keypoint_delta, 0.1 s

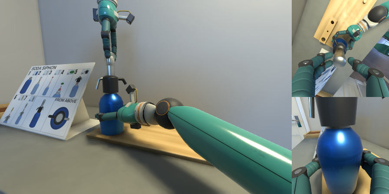R -126 117 407, -77 17 61, 62 -1 78, 69, tips 0 -44 145, 12 42 146, -12 43 146. L -120 -80 400, -1 100 -1, 14 -1 -99, 36, tips 0 27 145, 12 -27 147, -12 -26 147. Base. Head 23 8. Camera 195, 0 15 99, 100 0 0

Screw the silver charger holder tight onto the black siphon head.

R500500500509499512491500489t500531494i500475496m500474495 L503500501525501505471500493t500500500m500500500 E499500
